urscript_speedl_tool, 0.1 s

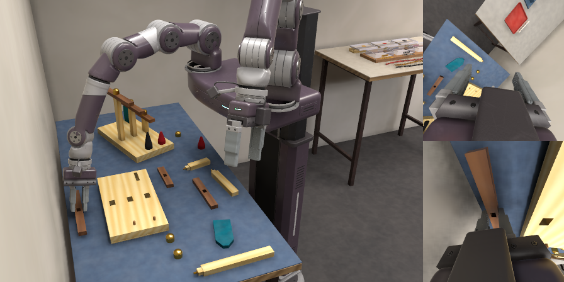R -420 816 1071, -7 93 -36, 92 20 34, 24. L 66 483 808, -11 94 -32, -55 -32 -77, 94. Base. Camera 845, 0 48 88, 100 1 0

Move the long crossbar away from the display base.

speedl(in_tool([0.031, -0.013, -0.139, -0.03, -0.01, -0.08]), a=5) # right
rq_move(255) # right
speedl(in_tool([0.000, 0.000, 0.000, 0.00, 0.00, 0.00]), a=5) # left
rq_move(0) # left
set_base([0.000, 0.000, 0.00])
